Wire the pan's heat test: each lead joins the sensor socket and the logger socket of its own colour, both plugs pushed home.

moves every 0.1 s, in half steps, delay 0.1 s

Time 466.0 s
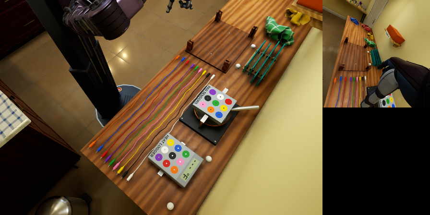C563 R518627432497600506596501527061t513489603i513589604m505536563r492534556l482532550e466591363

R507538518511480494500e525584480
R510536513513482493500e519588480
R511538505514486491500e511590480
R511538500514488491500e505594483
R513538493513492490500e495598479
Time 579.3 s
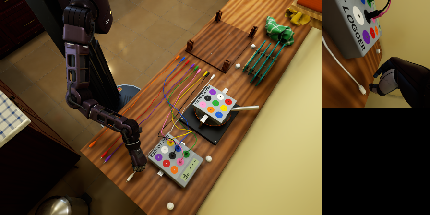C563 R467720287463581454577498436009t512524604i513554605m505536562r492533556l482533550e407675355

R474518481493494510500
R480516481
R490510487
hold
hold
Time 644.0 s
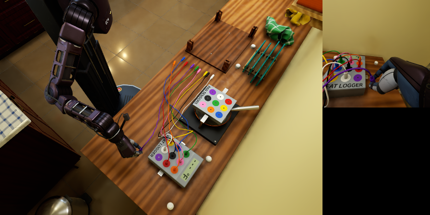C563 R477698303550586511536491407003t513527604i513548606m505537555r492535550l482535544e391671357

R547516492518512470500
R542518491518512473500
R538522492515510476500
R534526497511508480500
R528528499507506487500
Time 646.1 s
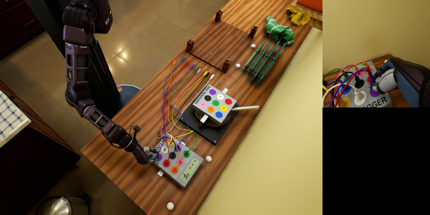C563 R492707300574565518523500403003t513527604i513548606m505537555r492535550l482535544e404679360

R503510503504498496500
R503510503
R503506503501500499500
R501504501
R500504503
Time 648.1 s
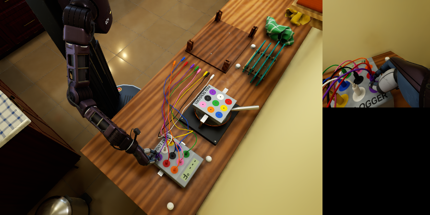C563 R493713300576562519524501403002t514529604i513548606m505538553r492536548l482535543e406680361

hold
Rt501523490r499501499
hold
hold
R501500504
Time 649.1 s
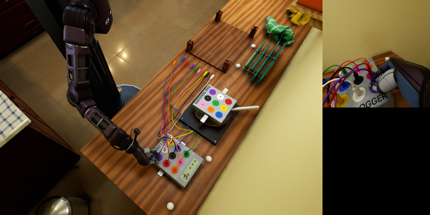C563 R493713300575563520524502403005t513527604i513550606m505538553r491536547l481536543e405680361

Rt500492500i499509499m500498503r500499503l500499503
Rt499495500i499507499m500499503l501498504
Rt499498500i500504499m500499507r500498506l500499503
Rr500499503l501499504
R506496506497500506500i500499500m500500503r501498503l500500502
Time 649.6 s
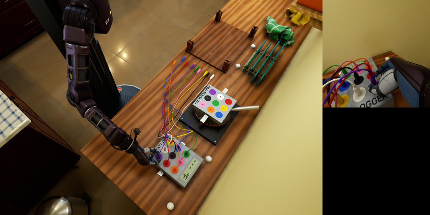C563 R493713300575563520524502403013t513521604i513558605m505536559r491534552l482534546e405680361

R511492505496500513500m500500502r500499503
R517490508493500521500m500500502l500500501
R519488510493500527500r500500502l500500501
R520488514492500531500
R520490517491500533500m500501501
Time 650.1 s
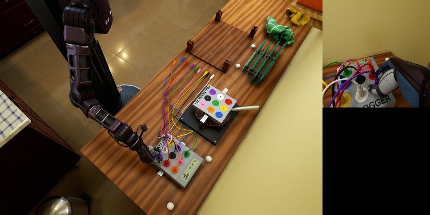C563 R497711302561577516524501403013t513521604i513557605m505536561r492533555l482534549e410679359

R519492515489500531500l501499501
R517494514492498528500
R514496514495498523500m500500501
R513496512496500516500
R510502513
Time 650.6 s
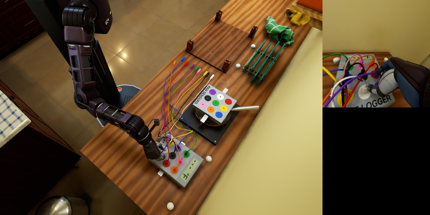C563 R499710304542590510523500403013t512521604i513557605m505537563r492533555l482533550e416677357

R507510510
R504514504t501500501
R501516501
R500518500t501501501
R497524500m499499501
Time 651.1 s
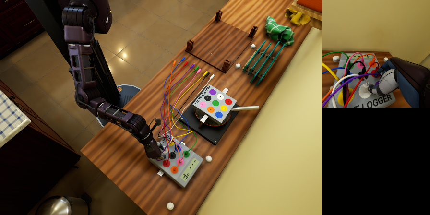C563 R499712304542590510524500403013t512521605i513557605m505536561r492533555l482533550e417677357

R497532500t502501500e499500501
R497540500501500501500
R499542501m500500503
R501536504m500499505
R500534506t500500499m500500506
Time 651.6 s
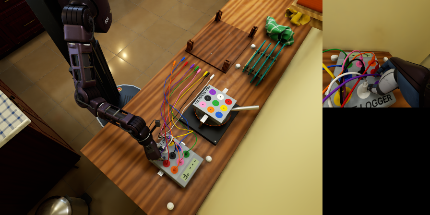C563 R499714303541591508524498403012t513522605i513557605m505535556r492533555l482533550e417677357

R499534507m500500507
Rt499500500m500501508
Rm500501509
Rm500501510
Rm500501510
R500530506m500501511
R500514506m500502511
R499494504m500502511
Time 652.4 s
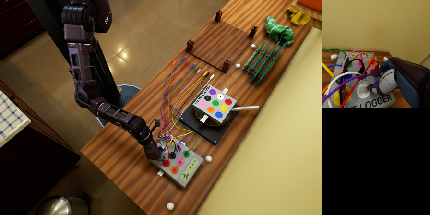C563 R498713303541591508524498403011t513522605i513557605m505535560r492533555l482533550e417677357

R489478492m500503510
R477464486m500503508
R472456509m499503506
R477452541t500501500i500499500m500500496
R501454574t501506499i501496500m500499492
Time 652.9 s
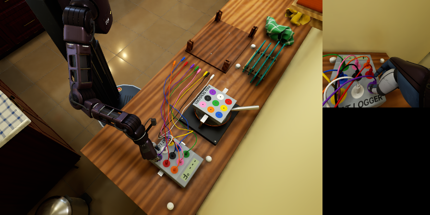C563 R493704305541591510524500403013t513522605i513557605m505538571r492533555l482533550e410675355

R526460594t500502500i500497500
R543466602t500505499i500496499m500499496e516504501
R547470604t500499500i499500500e515482481
R543478605501494499500t500499500e515468470
R537486611503490497500i500502501e515466470
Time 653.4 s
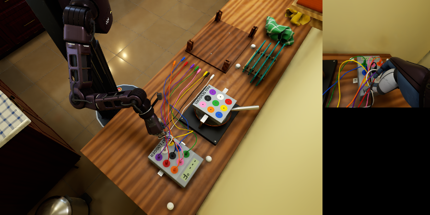C563 R503695331541590510525499403007t513526604i513553605m505537563r492533555l482533550e412674354

R532496611504486496500e518466473
R530500613506482494500e521470476
R528506613506482494500e528476483
R526510614506482494500e535484489
R522516613506480494500e535504504
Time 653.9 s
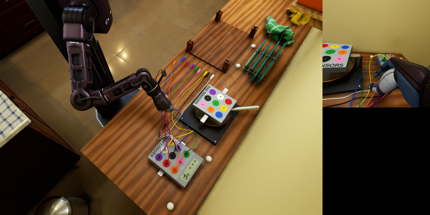C563 R510696360544588519538501407009t513525604i513554606m505537563r492533555l482533550e420667349

R519518613506480494500e533526521
R519520613506482494500e537526525
R519522613506482494500e546510516
R516524613504482493500e551504513
R513524610504482493500e550510520
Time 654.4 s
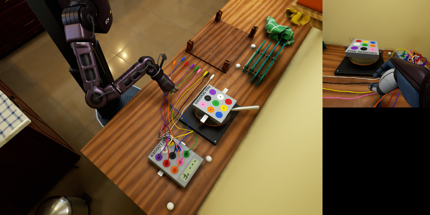C563 R515701390545585529552502415009t513525604i513554606m505537563r492533555l482533550e431672354

R515526611506482494500e544524535
R513528610506482494500e531544555
R512530612506482494500
R512530612504482493500
R513530610503482494500
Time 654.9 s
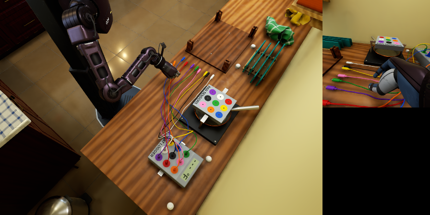C563 R519709420544581540566502425009t513525604i513554606m505537563r492533555l482533550e440683369

R515532609503482494500e525530566
R516532604504482493500e525524560
R517534600506484494500e522522560
R516532585504488496500e518518556
R514530569501490496500e515512551
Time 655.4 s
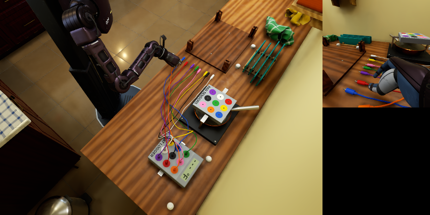C563 R523717446541577549576501435009t513525604i513554606m505537563r492533555l482533550e447690386

R512528551
R510526532
R506516517
hold
hold
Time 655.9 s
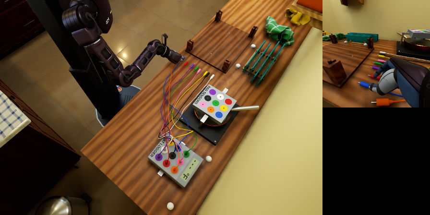C563 R526723454541577550578500437009t513525604i513554606m505537563r492533555l482533550e448691393

hold
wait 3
R506510508
R513520515
R514522520
R515524520
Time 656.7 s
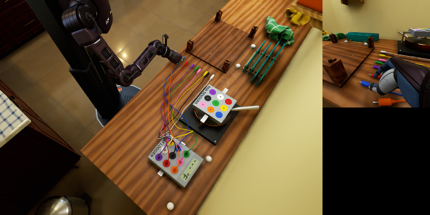C563 R527725456541577550578500437009t513525604i513554606m505537563r492533555l482533550e449692396

R512526517
R509526511
R503522506
R500518503501500501500
hold
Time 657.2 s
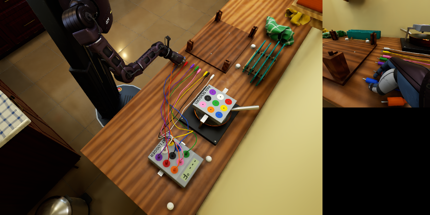C563 R530732459541577550578500437009t513525604i513554606m505537563r492533555l482533550e450692401

R499502501500500500500
hold
hold
hold
Rt499499500
R499502501
Ri499500499
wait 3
R500504500t499503500i500498500m500500499
R500506500t500508498i501493498m500500497r500501498l500500499
Rt500513496i502489497r500500497l500500498
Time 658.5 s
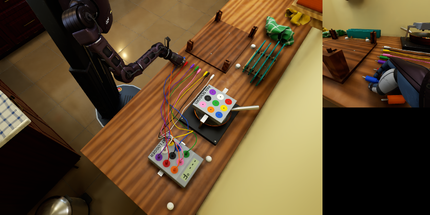C563 R529732459540576550578500437008t514525604i513553605m505537563r492533555l482533550e449693401

Rt500512496i502489497m500500497
R500494503m500500497r500500498l501500498e507496496
R500480503r500500498l501501498
R501466501t500508498i501493498m500500497r500500498
R501460501t500503499i500497499r500500498l500500498
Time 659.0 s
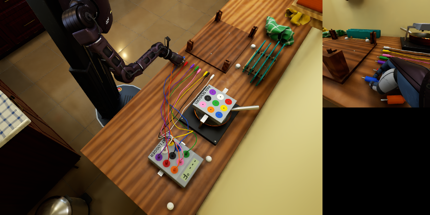C563 R529730459540577550578501437002t514529603i514550604m505537558r492534552l483533547e450692399

R500472503t500502500i500498500m500500497r500500498l500500498
Ri500498499r500501498
Rt500503500i500497499l500501499
Rt500504499i500496499
Rr499501500
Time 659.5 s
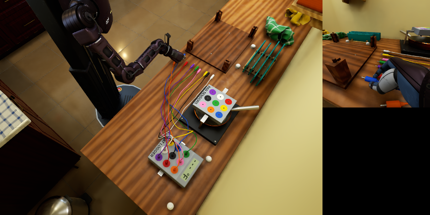C563 R530726459540577550578501437003t514528604i513550604m505537555r492534549l482534544e451691399

Rm500500501
R501492496t501504499
R505474483497498500500i501495499
R511456469490496502500
R513444457480490503500e532470456
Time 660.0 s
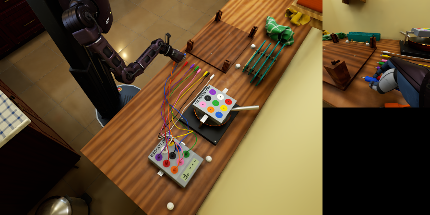C563 R530722456540577549578500438003t514529604i513550605m506537556r491535549l482534544e452690395

R516440449473486505500e539460448
R519438443468484505500e539456448
R520442439465482505500e536454451
R520446436465482505500e533450448
R520448433466482506500
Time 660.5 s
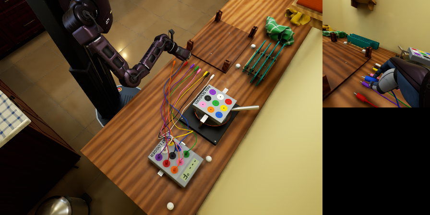C563 R535707440531590531586487451003t514529604i514550605m506537556r491535549l482534544e462678382

R521454432466482506500
R521458429465482505500
R523460427465482505500
R520464428465482505500
R520470425465482505500e505450457
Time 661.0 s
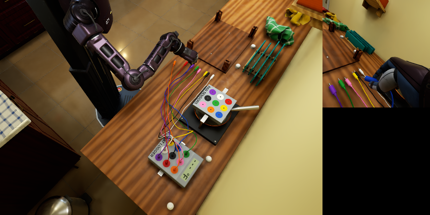C563 R541696420523597506593480471003t514529604i514550605m506537556r491535549l482534544e466665370

R521472423465482505500e501450459
R523474422465484505500e499454463
R521478423466484503500t500506499i500494498
R520480422466482503500t500505499i500495498
R520478422465482505500i501494498
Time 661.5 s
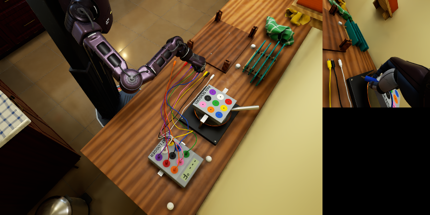C563 R546689398520595478597478494002t514529604i513550605m506537556r491535549l482534544e466654360

R520480422465484505500t501506498
R523482422465482505500t501505499i501495499m500500499
R523482422465482505500t501506498i501494498
R523484422465482505500t500507498i501492498r500501499
R524486420465482505500t500509497i501491497m500501499l500500499e495470485
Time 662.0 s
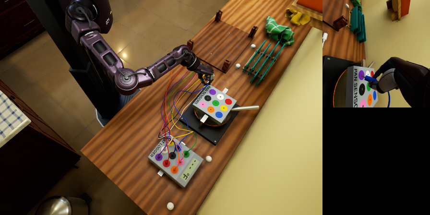C563 R553684375522585452597484516002t515529604i514550605m506537555r491535549l482534544e464646355

R528490422466482503500t500510497i502490496m500501498r500501498
R530496426468484505500t500512496i502489495
R530506432469486503500l500501499
R530514440475488503500
R526522450482490502500
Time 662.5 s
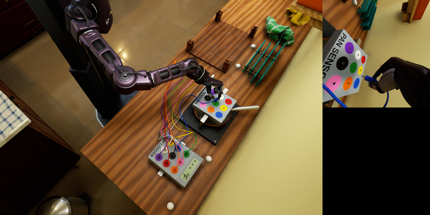C563 R561684354527569432594496533002t515529604i514549604m506538553r491536547l482535543e465643355

R519526466
R508524480497498500500
R501512493t500508498i501493498
Rt499504499i500496499
Rm500500501r500500501l501499501
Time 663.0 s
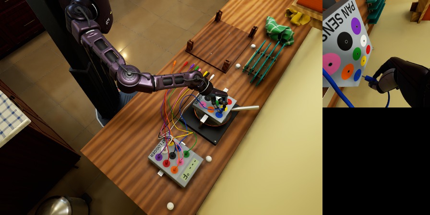C563 R565689347529565429593499537002t515529604i513549604m506538553r491536547l481535543e467644357

Rm500499502
Rr500499502l501499502
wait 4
R497496503
hold
hold
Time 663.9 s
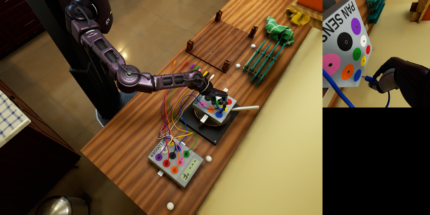C563 R565689347529565430593499537002t515529604i513550605m506537555r492535549l482534545e467644357

hold
R500504506496500507500
R502510507493500513500
R500508506493500510500
hold
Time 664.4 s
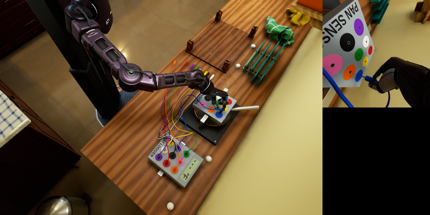C563 R565690347525564427593506537002t515529604i513550605m506537555r492535549l482534545e469644359

hold
hold
hold
hold
R499502504
R499504504
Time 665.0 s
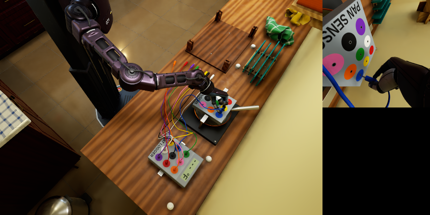C563 R565690347525564427593506537002t515529604i513550605m506537555r492535549l482534545e469644359

R497504503
R499504501
R499506501
R497508503
hold
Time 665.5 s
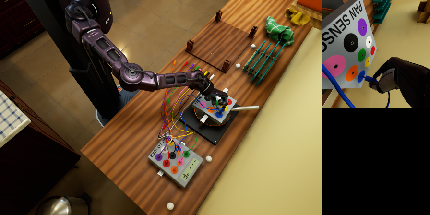C563 R565692347525564427593506537002t515529604i513550605m506537555r492535549l482534545e469645360

R499502501
hold
hold
R497500503t501505498i501494498
Rt501507498i501493498
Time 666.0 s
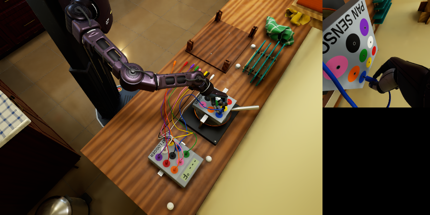C563 R565693347525564427593506537002t514529604i513550605m506537555r492535549l482534545e469645360

Rt501508497i501492497m500501499r500501499l500501499
Rt501509497i502491497r500501498
R499500501t502515495i503485494
R499504501t502521492i504479491l500500499
R499508501t502521491i503479490m500500499
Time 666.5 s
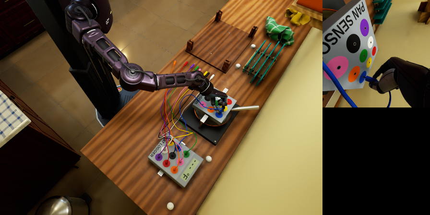C563 R565693348525564427593506537001t514530604i514549605m506538554r492536548l482535544e469646360

R499510501i503479490
R499512501t503521491
hold
R497508500
hold
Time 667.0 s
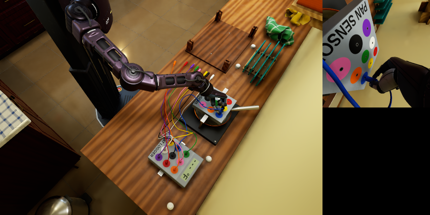C563 R565694348525564427593506537001t514530604i514549605m506538553r492536547l482535543e469646360

hold
hold
hold
hold
R499500501
R500494503t503516494i502484493
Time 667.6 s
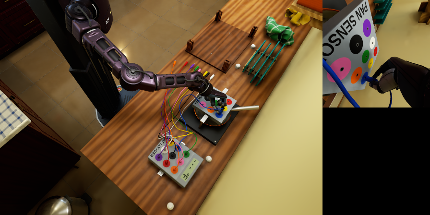C563 R565694348525564427593506537001t514530604i514549605m506538553r492536547l482535543e469646360

R500494503t501505498i501494498
Rt499499500i500501500
Rt499497500i500503500
Rt499495500i500505500
Rt498493500i499506500m500499504r500500501l500500501
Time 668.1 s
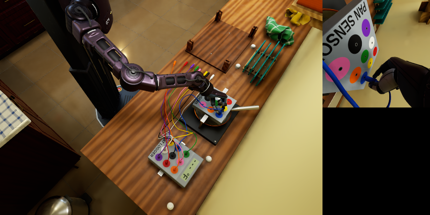C563 R565694348525564427593506537006t514527604i514552605m506538553r492536547l482535543e469646360

Rt499495500m500500505r500498505l500498504
Rm500500505r500499504l500499503
R500498500i499501500m500500505
R501496487501500496500m500499504r500500502l501499503
R500494475504500493500m500500502
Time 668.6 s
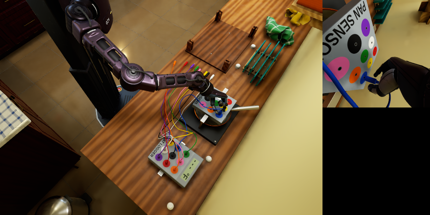C563 R565693347525564427593505537012t513522604i513557605m506537560r492535552l482533547e469646360

R495496468504500493500m499500502
R491498469503500494500r500500502l500500502
R493506482501500496500
R496512493m500500501
R497518497m500499501r500500501
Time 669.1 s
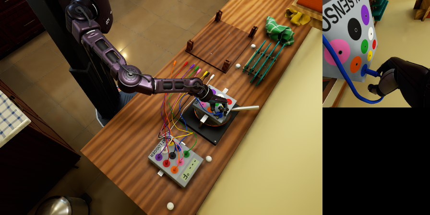C563 R565694341529564429593500537013t513522604i513557605m505537561r492534554l482533550e467647358

R497522500r500499501
R499524504
R500530506m500500503
R500534503
R501534499
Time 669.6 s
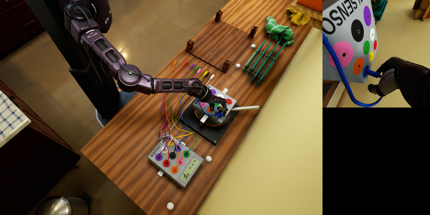C563 R565696342529564429593498537012t513522604i513557605m505536560r492534555l482533550e468648360

Rm500500505
hold
hold
R500512497m500501506
R500496500
R503480514500500503500m500500506e501482493
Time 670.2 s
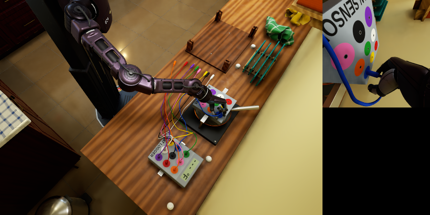C563 R565696342529565429593499537012t513522604i513557605m506536562r492534555l482533550e467648359

R502468532504502501500e501478493
R488462555514506500500
R472468570527510501500t500502500i500497500m500500498
R457480573534512502500t500504500m500500496
R450494574537512502500t500502500
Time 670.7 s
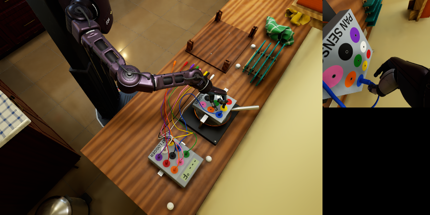C563 R562689354525574438595495532011t513523604i513556605m506536565r492534555l482533550e465644355

R449506573537512502500t500503499i501497499
R450514574537512502500t500499500i500501500
R450518577538512504500t500504499i500497499m500500499
R453520577540512502500t500508498i501492498m500500497r500500498l501500498e483516495
R456522574537512502500t501512497i502489497e484516496
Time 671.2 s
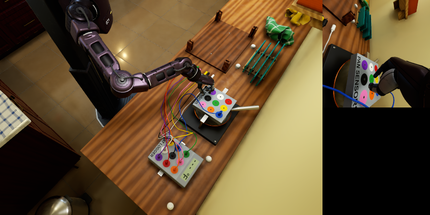C563 R549692374518592464598488518006t513526604i513553604m506536562r492534555l482533550e459648353

R456524574537512502500m500500497r500500497e484520499
R458526576537512502500t499493502i498507502m500500502r500500501l500500501
R458526576540512502500
R458528576540512502500m500500502
R458528576537512502500m500500501l500500501
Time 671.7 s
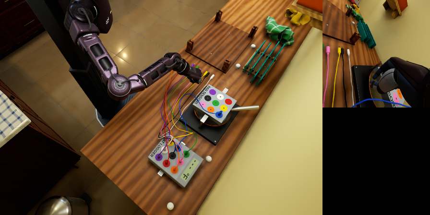C563 R537699395514599496599486502005t513527604i513552605m506536562r492533555l482533549e455655353

R458530576537512502500r500500501
R459530574537512502500
R458532576538512501500
R459530577538512501500e478544517
R460532576537512502500e478546523
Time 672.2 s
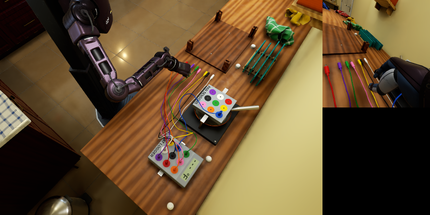C563 R526707416514595529599489487008t513525604i513554605m506536562r492533556l482533550e450667358

R462534574537512502500e472550529
R463536573537512502500e467554535
R465538571535512501500e465554539
R470538566530510501500
R477538558521506501500
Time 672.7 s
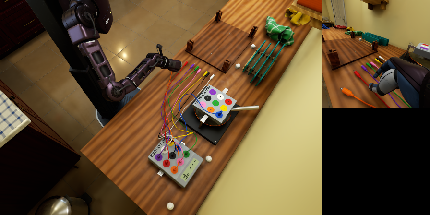C563 R517716435517581556596498474008t513525604i513554605m506536562r492533556l482533550e441681367

R488534544511504500500
R495528531
R499518516
hold
hold
